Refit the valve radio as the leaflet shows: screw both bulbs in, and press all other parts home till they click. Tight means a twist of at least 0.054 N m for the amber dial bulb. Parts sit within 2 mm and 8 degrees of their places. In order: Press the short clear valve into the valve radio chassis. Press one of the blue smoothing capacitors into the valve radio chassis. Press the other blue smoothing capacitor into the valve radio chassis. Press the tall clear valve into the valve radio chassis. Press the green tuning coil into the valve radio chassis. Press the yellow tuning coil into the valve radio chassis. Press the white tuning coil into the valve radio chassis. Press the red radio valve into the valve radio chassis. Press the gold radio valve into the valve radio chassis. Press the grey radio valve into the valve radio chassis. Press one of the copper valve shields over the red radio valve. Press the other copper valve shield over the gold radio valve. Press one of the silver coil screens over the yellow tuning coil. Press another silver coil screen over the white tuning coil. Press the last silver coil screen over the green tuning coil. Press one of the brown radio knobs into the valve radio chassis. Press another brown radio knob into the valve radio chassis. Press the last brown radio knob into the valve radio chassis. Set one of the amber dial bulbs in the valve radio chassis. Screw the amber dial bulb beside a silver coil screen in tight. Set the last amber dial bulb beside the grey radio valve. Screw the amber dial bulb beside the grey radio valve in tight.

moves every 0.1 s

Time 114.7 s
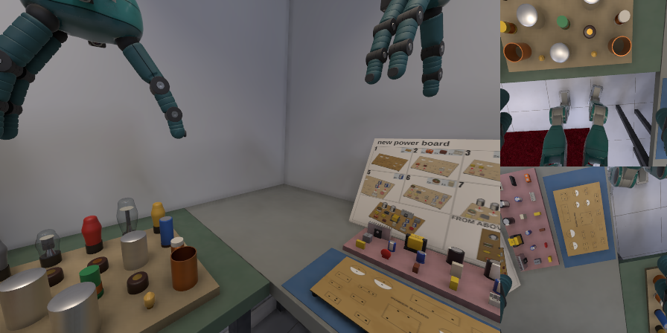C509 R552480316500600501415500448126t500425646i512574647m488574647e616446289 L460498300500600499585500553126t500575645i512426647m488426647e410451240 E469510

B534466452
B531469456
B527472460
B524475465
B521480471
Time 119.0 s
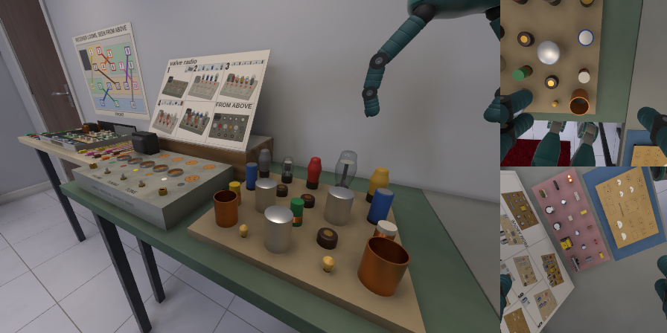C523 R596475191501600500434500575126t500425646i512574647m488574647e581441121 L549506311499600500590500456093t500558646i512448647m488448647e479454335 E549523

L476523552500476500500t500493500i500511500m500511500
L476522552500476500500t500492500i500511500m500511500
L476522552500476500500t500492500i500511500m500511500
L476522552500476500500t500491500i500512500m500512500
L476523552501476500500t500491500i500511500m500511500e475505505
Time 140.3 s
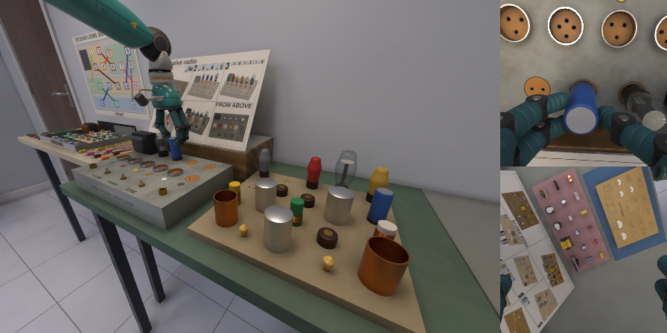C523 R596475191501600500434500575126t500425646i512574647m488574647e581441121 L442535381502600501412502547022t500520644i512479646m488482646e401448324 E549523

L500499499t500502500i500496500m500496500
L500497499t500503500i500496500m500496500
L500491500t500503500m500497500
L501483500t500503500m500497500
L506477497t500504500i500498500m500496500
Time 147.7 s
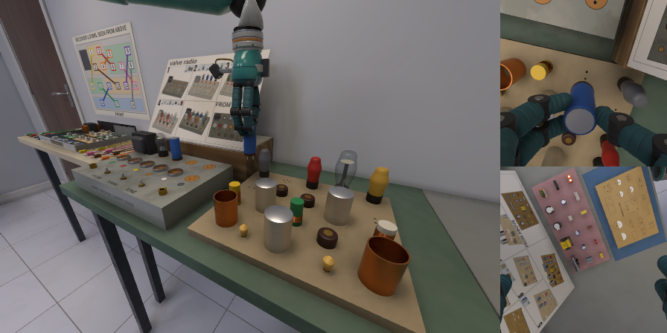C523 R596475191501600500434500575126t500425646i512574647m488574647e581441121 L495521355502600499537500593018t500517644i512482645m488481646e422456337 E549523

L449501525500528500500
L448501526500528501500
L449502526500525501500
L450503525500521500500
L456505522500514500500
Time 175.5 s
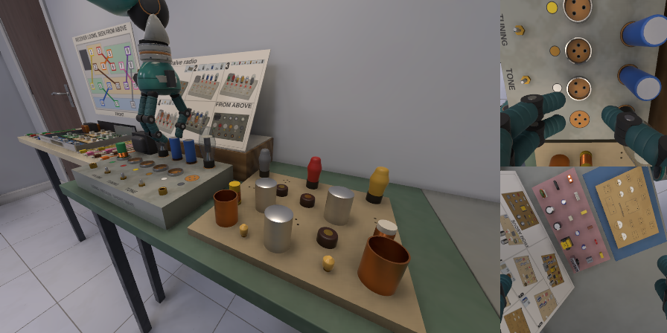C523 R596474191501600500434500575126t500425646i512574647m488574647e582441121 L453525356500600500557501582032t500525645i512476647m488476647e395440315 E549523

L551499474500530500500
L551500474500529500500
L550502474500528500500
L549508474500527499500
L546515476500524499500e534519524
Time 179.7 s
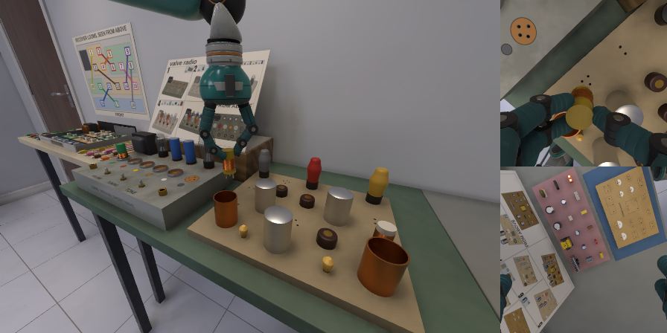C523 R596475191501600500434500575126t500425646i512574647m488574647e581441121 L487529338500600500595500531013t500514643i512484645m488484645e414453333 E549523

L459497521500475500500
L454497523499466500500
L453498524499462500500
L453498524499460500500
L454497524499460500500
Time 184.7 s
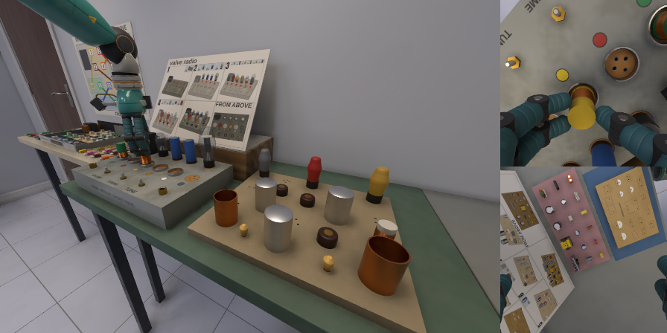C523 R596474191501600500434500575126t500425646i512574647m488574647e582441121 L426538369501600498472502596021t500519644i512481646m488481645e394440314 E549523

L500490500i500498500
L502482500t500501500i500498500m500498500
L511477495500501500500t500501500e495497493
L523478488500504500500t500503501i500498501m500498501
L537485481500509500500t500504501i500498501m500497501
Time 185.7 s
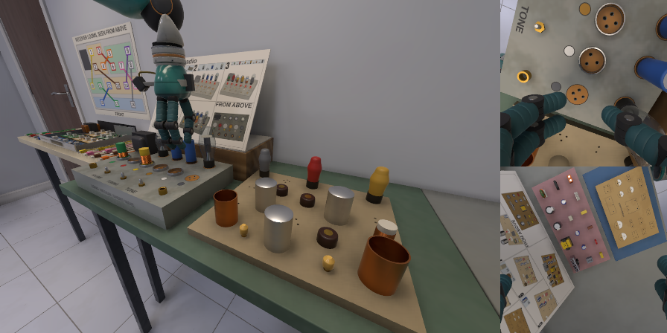C523 R596474191501600500434500575126t500425646i512574647m488574647e582441121 L463527350500600499521501598031t500525645i512476646m488476646e398442319 E549523

L554503472500529500500
L554503472500528500500
L554503472500528500500e537521527
L554503471500529500500
L553502472501529500500
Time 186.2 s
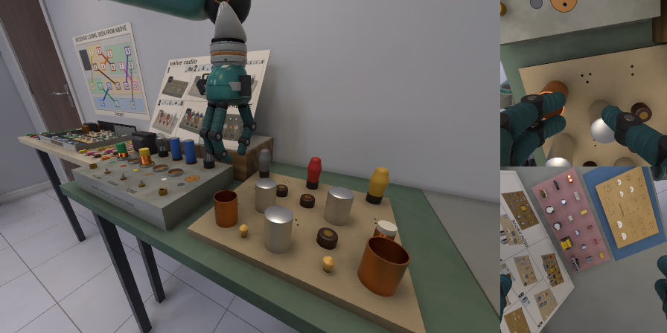C523 R596475191501600500434500575126t500425646i512574647m488574647e581441121 L493529335499600499569501572032t500525645i512476646m488476646e417454334 E549523

L554504471500529500500
L554503472500529500500
L553503472500528499500e558515510
L554503472500528499500
L553503472500528499500
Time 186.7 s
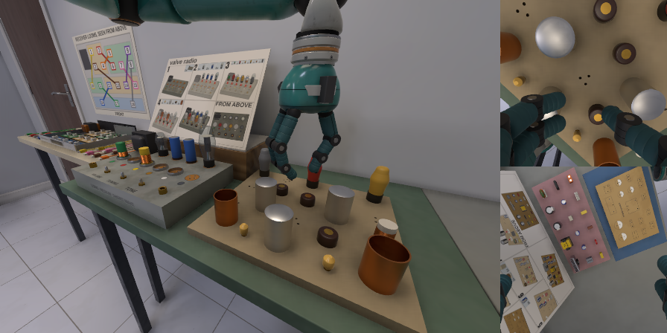C523 R596474191501600500434500575126t500425646i512574647m488574647e582441121 L523530319499600499597501525032t500525645i512476646m488476646e448464342 E549523

L554503471501526499500
L553506472501522500500
L548512475500516500500
L541517478500510499500
L526520486
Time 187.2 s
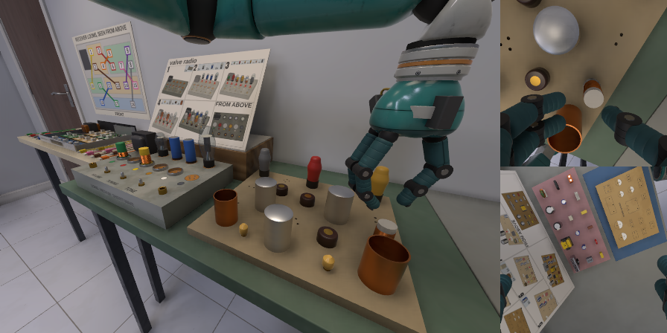C523 R596474191501600500434500575126t500425646i512574647m488574647e582441121 L548536306499600500600501493032t500525645i512476646m488476646e478472336 E549523

L511518495500501499500
L502511499
hold
hold
hold
L501504500
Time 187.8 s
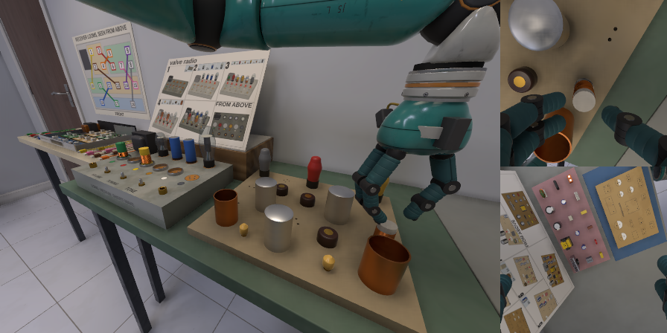C523 R596474191501600500434500575126t500425646i512574647m488574647e582441121 L550540305500600500600500493032t500525645i512476646m488476646e481475335 E549523

L502509501t500498500i500502500m500502500
L502513501t500495499i500504499m500503499
L502514500t500497500i500503500m500502500
L501513500t500495499i500504499m500504499
L500509500t500486495i500511497m500511497
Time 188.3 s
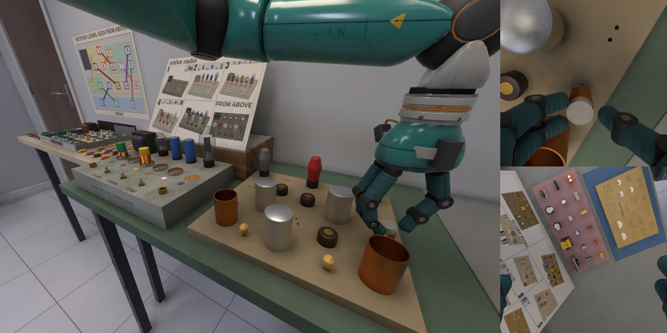C523 R596474191501600500434500575126t500425646i512574647m488574647e582441121 L551547305500600500600500493025t500521645i512479646m488479646e482478334 E549523

L500504500t500499500i500501500m500501500
Lt500492498i500507499m500506499
Lt500505502i500497501m500497502
L500501500t500492498i500506499m500505499
Lt500481491i500515494m500514494
Lt500475487i500520492m500519492
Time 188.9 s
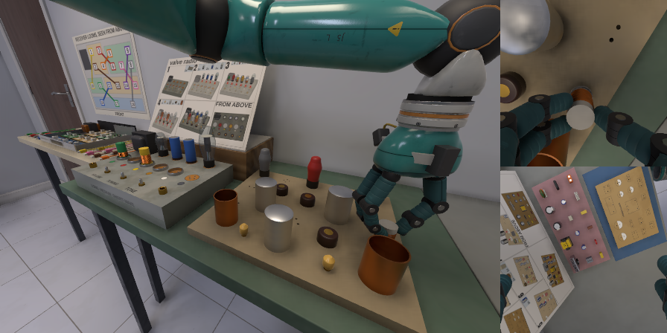C523 R596474191501600500434500575126t500425646i512574647m488574647e582441121 L551548305500600500600500493015t500516644i512483646m488483645e482479334 E549523

Lt500477488
Lt500476488i500521492m500520493
Lm500520492
Lt500476487i500521491
Lt500475487i500522491m500521491
Lt500474486i500522490
L500495500t500473485i500523490m500522490
L500486500
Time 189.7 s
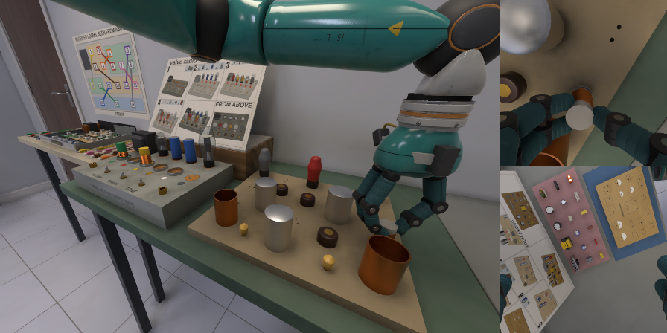C523 R596474191501600500434500575126t500425646i512574647m488574647e582441121 L550547305500600500600500493013t500515643i512484645m488484645e482478334 E549523

L501473500e499482501
L500461500
L499461498
L499473495
L500483496
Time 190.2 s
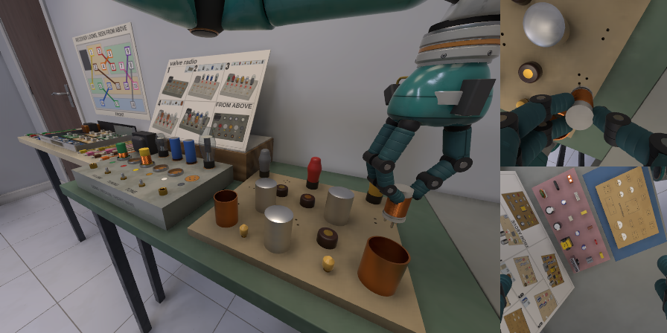C523 R596475191501600500434500575126t500425646i512574647m488574647e582441121 L551531304500600500600500493013t500514643i512484645m488484645e482469335 E549523

hold
L500499500
hold
hold
L491495504500499500500
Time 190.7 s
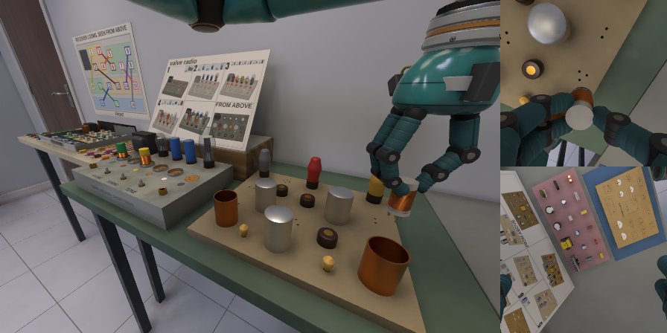C523 R596475191501600500434500575126t500425646i512574647m488574647e581441121 L550528304500600500600500493013t500514643i512484645m488484645e482468334 E549523

L480490510500495500500
L466491518500484500500
L454495524500473500500
L452498524499463500500
L457499522499457501500
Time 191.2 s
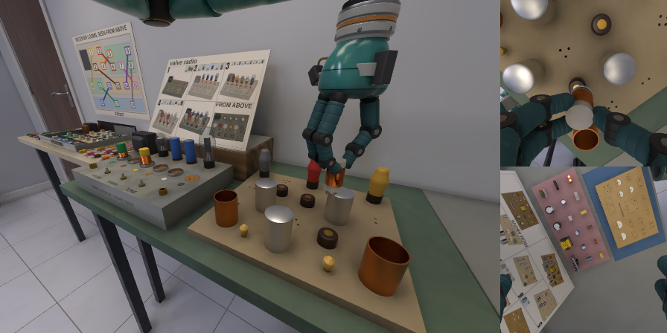C523 R596475191501600500434500575126t500425646i512574647m488574647e582441121 L529525315500600500592500540013t500514643i512484645m488484645e461465341 E549523

L459500521499456501500
L460500521499456500500e454489501
L460500521499455500500e453488498
L460500521499455501500e454488495
L460499521499455501500e456486491
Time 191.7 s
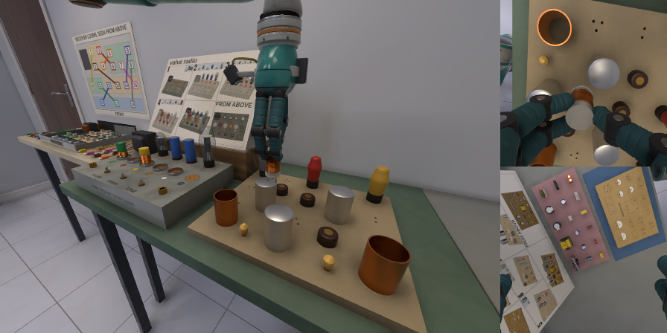C523 R596474191501600500434500575126t500425646i512574647m488574647e582441121 L506524326500600499530501595013t500514643i512484645m488484645e435459340 E549523

L460500520499455501500
L460500521500456500500
L459501521500455500500
L460500521499455500500
L460500521499455500500
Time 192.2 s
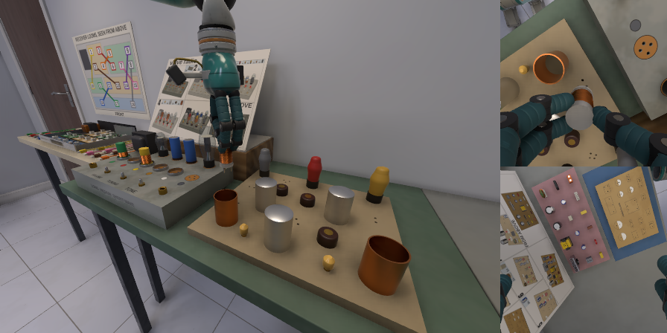C523 R596474191501600500434500575126t500425646i512574647m488574647e582441121 L486525337501600499454502589013t500514643i512484645m488484645e412451331 E549523

L460500520500456500500
L459500521500456500500
L456500523500456500500
L455502524500459499500
L455505523500468499500
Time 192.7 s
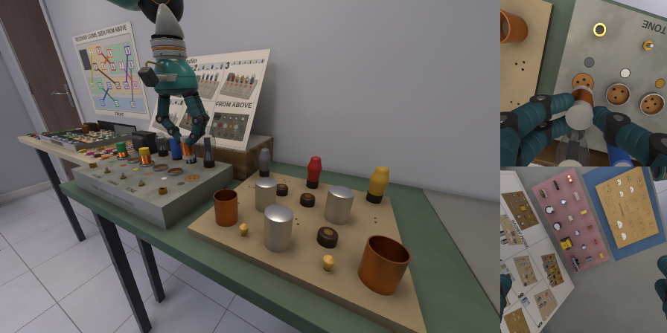C523 R596474191501600500434500575126t500425646i512574647m488574647e582441121 L460525350503600500402503519013t500514643i512484645m488484645e397441318 E549523

L459507521500480500500
L474511513500491501500
L489514506
L497510502
Le498503500
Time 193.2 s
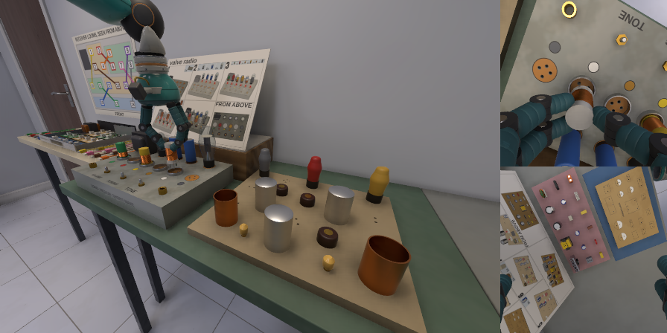C523 R596474191501600500434500575126t500425646i512574647m488574647e582441121 L450530355502600500400502507013t500514643i512484645m488484645e395439314 E549523

hold
hold
L501502500
L502505501
L501508501
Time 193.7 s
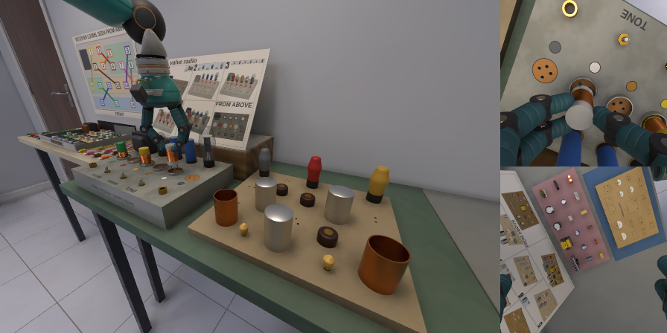C523 R596474191501600500434500575126t500425646i512574647m488574647e582441121 L451532355502600501400502507013t500514643i512484645m488484645e395440315 E549523

L500509500
L500509500
L501509500500500499500
L501509500
L500508500
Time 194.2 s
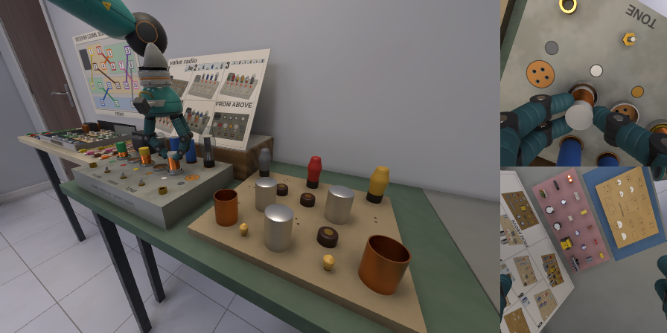C523 R596474191501600500434500575126t500425646i512574647m488574647e582441121 L451537355502600500400502507013t500514643i512484646m488484645e396441317 E549523

L500508500
L501508500t500474486i500524489m500523489
L501510500
L500512500
L500513499t500473485i500523490m500522490
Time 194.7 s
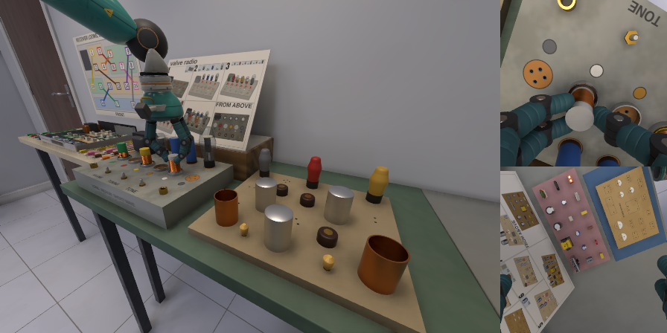C523 R596475191501600500434500575126t500425646i512574647m488574647e582441122 L451538356503600501400503507013t500514643i512484645m488485645e397442318 E549523

L501513499
L501511499
L501510499
L501507499
L501504499
L501503499
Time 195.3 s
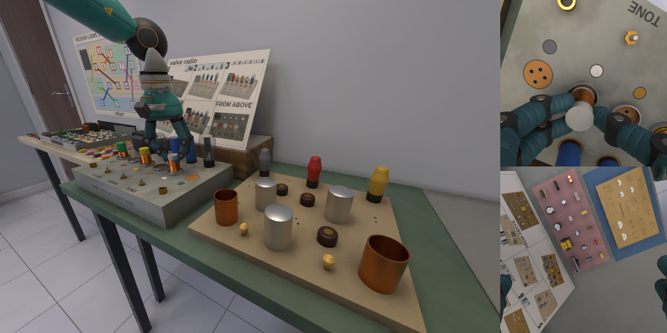C523 R596474191501600500434500575126t500425646i512574647m488574647e582441122 L451538356503600501400502507013t500514643i512484645m488485645e396442317 E549523

L501504499500500500500
hold
hold
L501501499
L501498499
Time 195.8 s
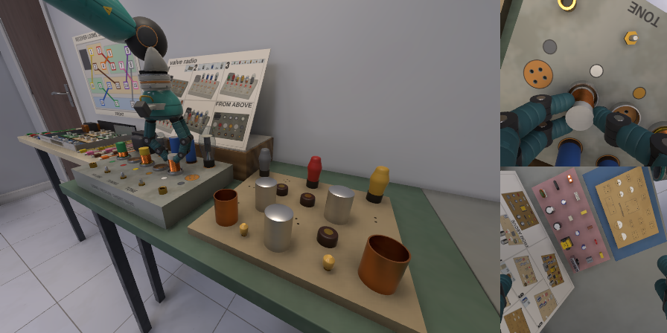C523 R596474191501600500434500575126t500425646i512574647m488574647e582441121 L450538355503600501400502507013t500515643i512484645m488485645e396441317 E549523

L501498499
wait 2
Lt500479490i500517493m500517493
L501499499t500493497i500506498m500506498
Lt500501500i500499500m500499500
L501499499t500502500i500498500m500498500
L501499499t500503500i500497500m500497500
L501497499i500497500m500497500
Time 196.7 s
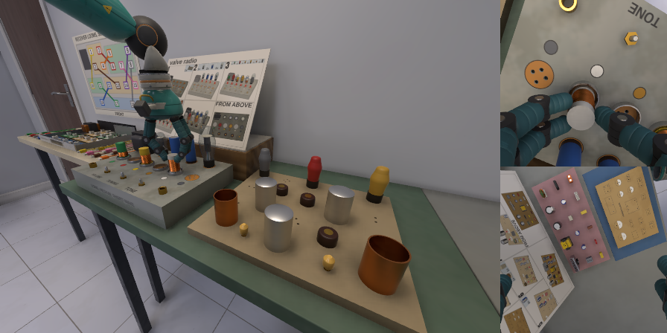C523 R596474191501600500434500575126t500425646i512574647m488574647e582441121 L451538355503600501400502507018t500518644i512482646m488482646e396441317 E549523

L500490500
L500481500t500502500i500496500m500496500
L503469500500502500500t500508501i500492501m500492501
L509462500500505501500t500509502i500492501m500492501
L521465500500509501500t500508502m500493501
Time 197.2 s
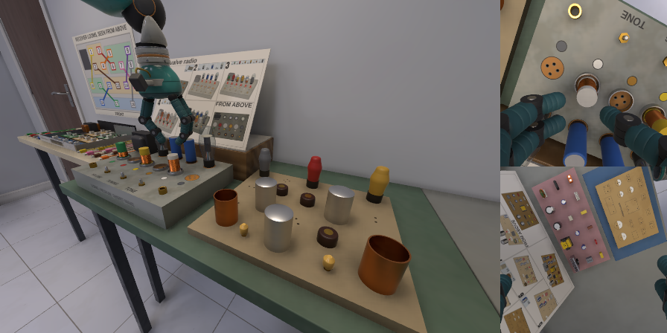C523 R596474191501600500434500575126t500425646i512574647m488574647e582441121 L453524355502600501401502510033t500525645i512474646m488475646e395439314 E549523

L533474500499513500500t500505501
L546486500499518500500i500498500
L555497501500522501500
L559504501501524501500t500501500
L560508500500524501500e545523534
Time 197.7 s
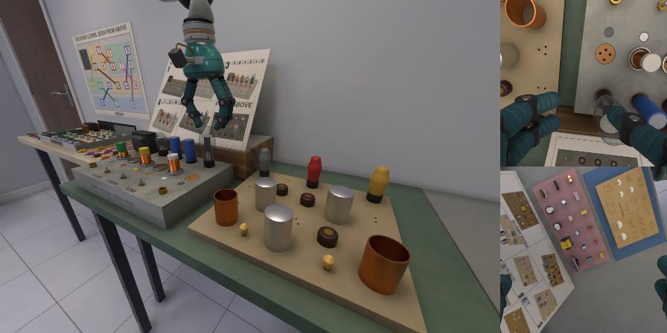C523 R596474191501600500434500575126t500425646i512574647m488574647e582441121 L478518355502600500411502545042t500530646i512471647m488471647e408449329 E549523

L558509500500524501500
L558508500501524500500
L559510499501524500500
L559509500501524500500
L558510500501523500500
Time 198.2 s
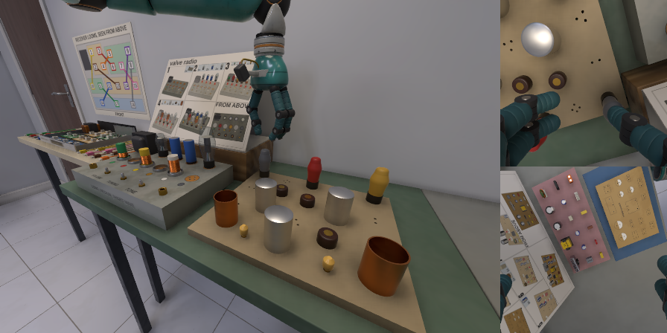C523 R596475191501600500434501575126t500425646i512574647m488574647e581441121 L511524356500600499440501580042t500530646i512471647m488471647e438461341 E549523

L557510500501521500500
L554511499501517500500
L546513499501511500500
L530515500
L515515501500501499500
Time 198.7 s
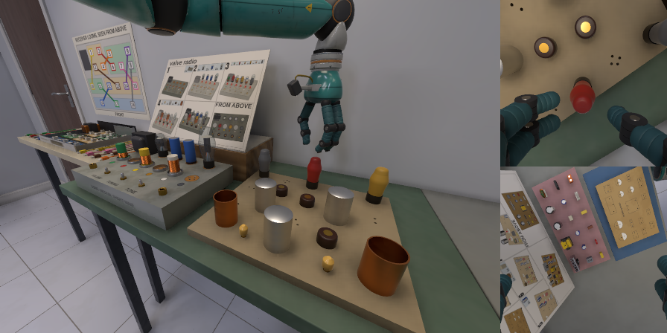C523 R596475191501600500434500575126t500425646i512574647m488574647e581441121 L537530355499600500464500593042t500530646i512471647m488471647e464468340 E549523

L505509501
L500503500
hold
L500500500
L500501500
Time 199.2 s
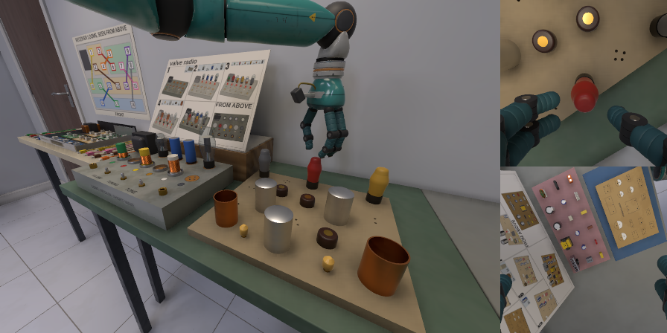C523 R596475191501600500434500575126t500425646i512574647m488574647e581441121 L538533356500600500464500593042t500530646i512471647m488471647e465470340 E549523

L500504501
L500508502
L500513502
L500516502t500499500
L500518501t500495499i500504499m500504499
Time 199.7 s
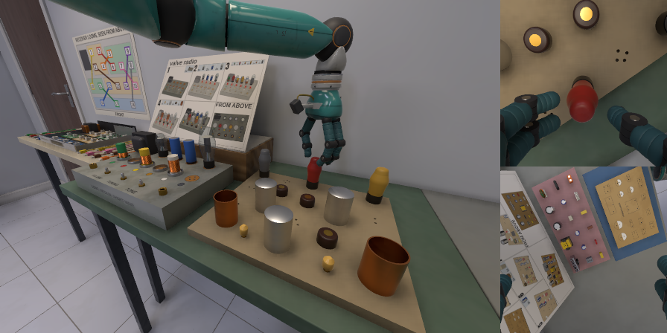C523 R596475191501600500434500575126t500425646i512574647m488574647e582441121 L538538356500600500464500593042t500530646i512471647m488471647e465472340 E549523

L500517500t500496500i500503500m500503500
L500513500t500493498i500505499m500505499
L500509500t500485495i500512497m500512497
L500506500t500497500i500502500m500502500
Lt500504502i500499501m500498501
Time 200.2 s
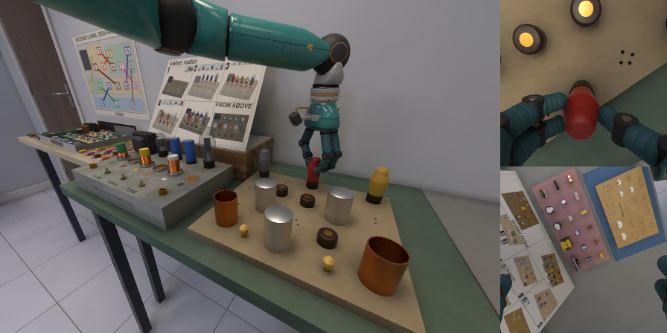C523 R596475191501600500434500575126t500425646i512574647m488574647e582441121 L538544356500600500464500593027t500522644i512477645m488478645e466475340 E549523

Lt500506503i500497502
Lt500498500i500502500m500502500
Lt500482494i500513496m500514496
Lt500470486i500523492m500523492
Lt500497500i500502500m500501500
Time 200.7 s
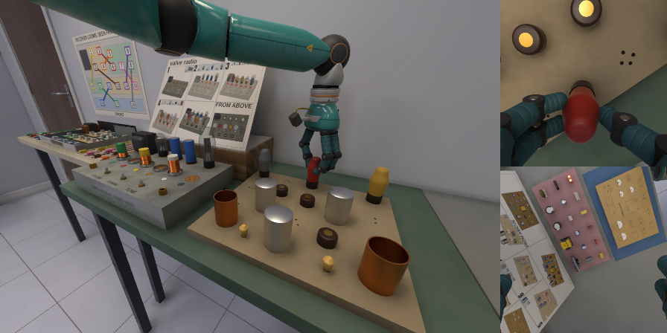C523 R596475191501600500434500575126t500425646i512574647m488574647e582441121 L538545356500600500464500593025t500521644i512478646m488479646e466475340 E549523

Lt500486495i500512497m500510497
Lt500475488i500521492m500520492
Lt500469484i500526490m500525490
hold
Li500526489m500525490
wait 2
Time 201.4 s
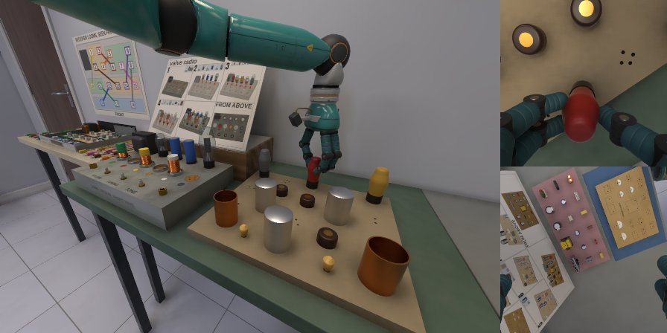C523 R596475191501600500434500575126t500425646i512574647m488574647e582441121 L538545356500600500464500593024t500520644i512478646m488479646e466475340 E549523

L500489500e500491501
L500477500
L500463500
L500456500
L502461501
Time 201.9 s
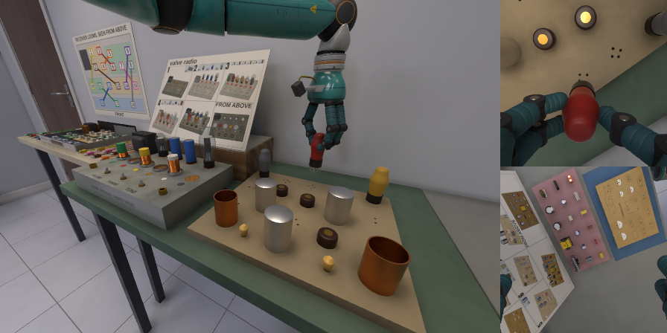C523 R596475191501600500434500575126t500425646i512574647m488574647e582441121 L539527357501600500464500593024t500520644i512478646m488479646e465468340 E549523

L504474501
L503488501
hold
L500500500
hold
L500498500
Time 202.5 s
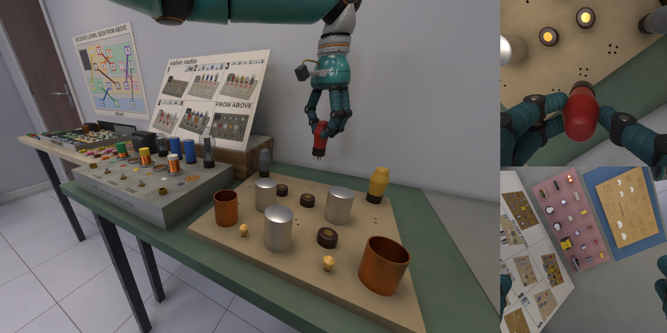C523 R596475191501600500434500575126t500425646i512574647m488574647e582441121 L540523357500600500464500593024t500520644i512478646m488479646e466464340 E549523

L500489500500501500500
L499477500
L493464501500503500500
L484458502500506500500
L471463504500510500500
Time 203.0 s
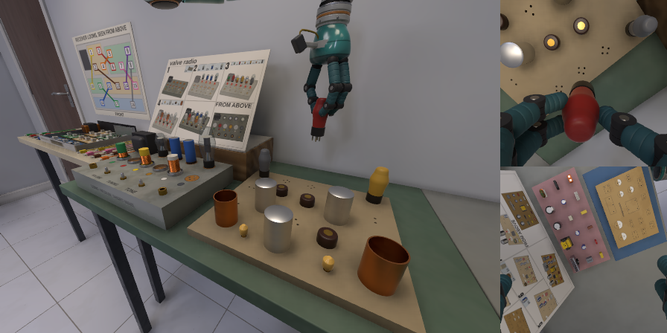C523 R596475191501600500434500575126t500425646i512574647m488574647e581441121 L536508357501600500469500595024t500520644i512478646m488479646e463458340 E549523

L458473507500513501500
L448484508500517501500
L442492509500520500500
L440497509500521500500
L440499509499521501500
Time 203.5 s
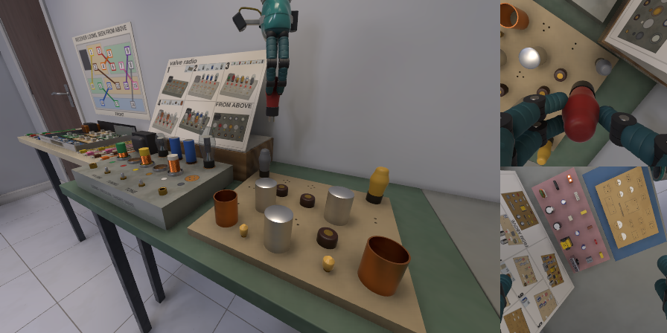C523 R596475191501600500434500575126t500425646i512574647m488574647e582441121 L508500362501600500501500600024t500520644i512478646m488479646e437453340 E549523

L441499509499521501500
L440500509500522500500
L441499508500522500500
L441499508500521501500
L440499509500522501500
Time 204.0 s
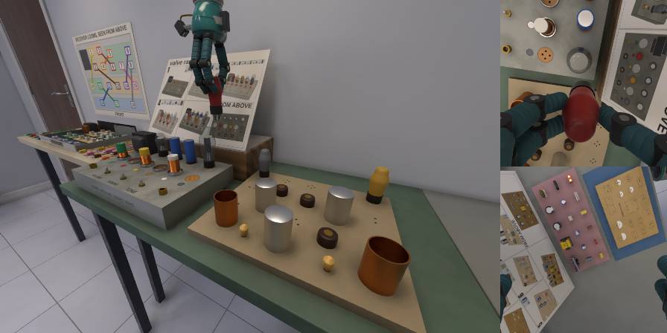C523 R596475191501600500434500575126t500425646i512574647m488574647e582441121 L478499366501600499537500593024t500520644i512478646m488479646e410447329 E549523

L440499509499522501500
L440499509499521501500
L441500510500521500500
L441500509500522500500e478491475
L442501509500522501500
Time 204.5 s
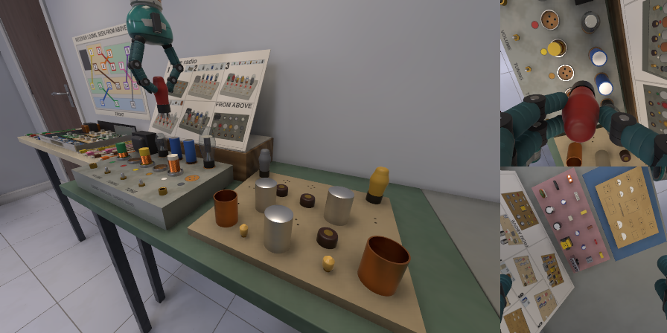C523 R596475191501600500434500575126t500425646i512574647m488574647e582441121 L442499371500600498574501567024t500520644i512478646m488479646e394439314 E549523

L444506509500521501500
L448514508500519501500
L459526506500515500500
L471536504500512500500
L484543503500508501500
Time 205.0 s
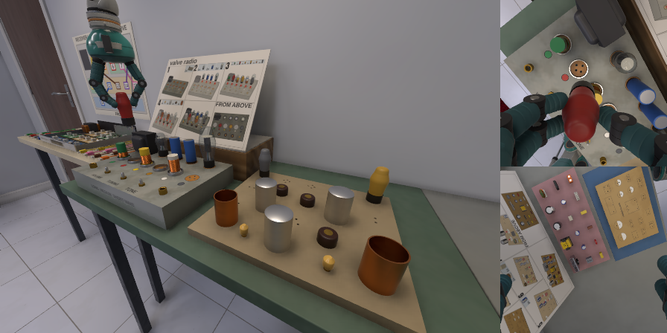C523 R596474191501600500434500575126t500425646i512574647m488574647e582441121 L417510375500600498591501540024t500520644i512478646m488479646e389437307 E549523

L494545502501505501500
L499537500501503500500
L500525499
L500511500500500500500
hold
